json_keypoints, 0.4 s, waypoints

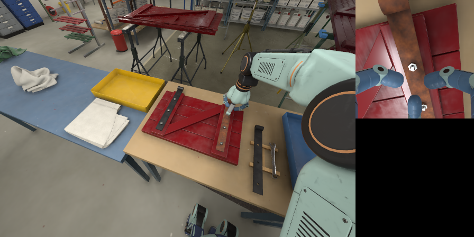R 520 198 89, 3 1 -100, -60 -80 -2, 28, tips 0 -24 131, 18 11 131, -18 11 131. Base. Camera 40 244 582, 52 27 -81, 46 -89 0
{"arm": {"points": [517.4, 197.2, 209.3, 535.0, 217.4, 89.9, 505.9, 178.8, 88.9], "thumb": [0.0, -24.0, 131.4], "index": [18.5, 10.5, 130.8], "middle": [-18.5, 10.5, 130.8]}, "base": [0.0, 0.0, 0.000]}

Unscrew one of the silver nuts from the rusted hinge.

{"arm": {"points": [525.8, 201.6, 188.6, 547.2, 218.4, 68.5, 503.3, 185.3, 68.6], "thumb": [0.0, -25.6, 132.6], "index": [22.4, 13.1, 133.0], "middle": [-22.5, 13.1, 133.0]}, "base": [-0.1, 0.0, 0.000]}
